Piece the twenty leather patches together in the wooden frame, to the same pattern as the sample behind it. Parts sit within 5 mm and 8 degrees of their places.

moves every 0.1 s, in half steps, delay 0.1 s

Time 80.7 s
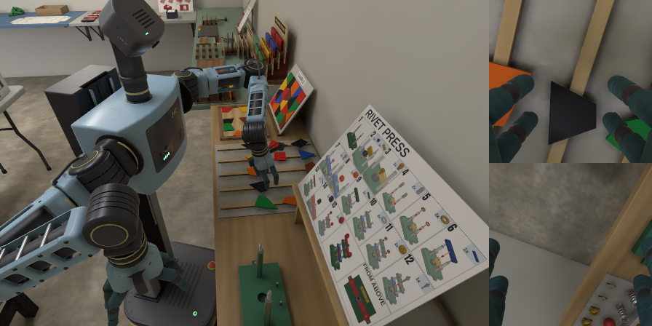C539 R458630311499600500586500550112t519434631i519566631m481566631r481434631e390609302 L522676442522597510539501408059t518538631i519463631m481462631r481537631e509605511

hold
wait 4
L498500504
hold
hold
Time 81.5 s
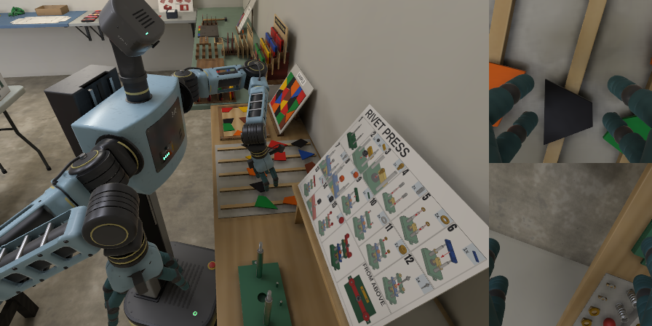C539 R458630311499600500586500550112t519434631i519566631m481566631r481434631e390609302 L522677441522597509538500407059t518538631i519463631m481462631r481537631e510606511

hold
L497506503i500501500m500501500r500499500
L495512502t500496500i500506499m500506499r500494499
L495518502t500497500i500503500m500503500r500497500
L497518503t500496500i500505500m500505500r500495500
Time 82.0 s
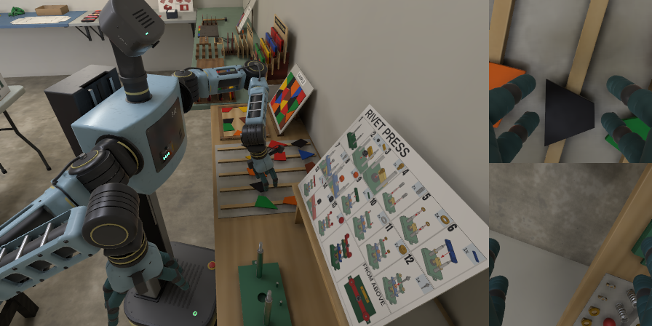C539 R458630311499600500586500550112t519434631i519566631m481566631r481434631e390609302 L522678441522597509538500407055t518536631i519465631m481465631r481535631e509606511

Lt500496500i500504500m500504500r500496500
L501506503t500488500i500512500m500512500r500488500
Lt500488500i500512500m500512500r500488500
L503500503t500492500i500507500m500507500r500493500
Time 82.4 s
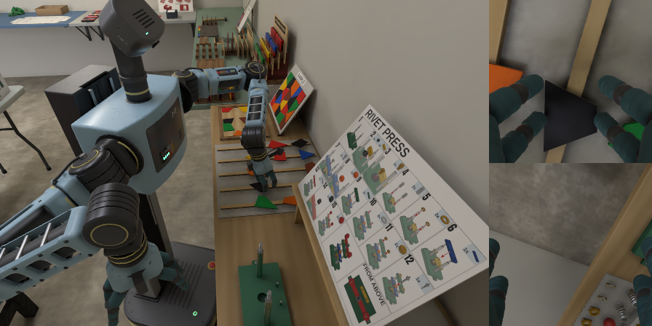C539 R458630311499600500586500550112t519434631i519566631m481566631r481434631e390609302 L521680442522597509538500407043t518530631i519470631m481470631r481530631e510607510

Lt500497499i500506499m500506499r500494499
L503500503t500498500i500504499m500506499r500494499
Lt500498500i500504499
L501496503t500499500
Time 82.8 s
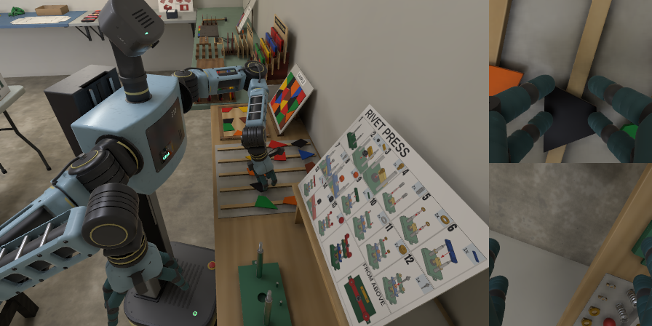C539 R458630311500600500586500550112t519434631i519566631m481566631r481434631e390609302 L522680442522597509538500407025t518521631i519480630m481476631r481524631e509607511

L500486504m500506498
L501476512
L511470540500490500500
L517472575500478500500r500494498
